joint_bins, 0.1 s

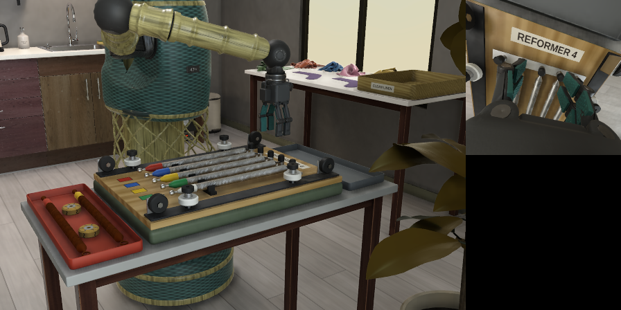R joints 106 32 68 100 -79 -74 -20, 753 -73 171, 0 0 -100, 99 -11 0, 70. Torso joints 584. Base. Camera 1875 -1136 556, -75 60 -29, 62 78 -1

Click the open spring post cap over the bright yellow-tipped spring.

132 128 130 127 132 124 127 159 127 128 128 128
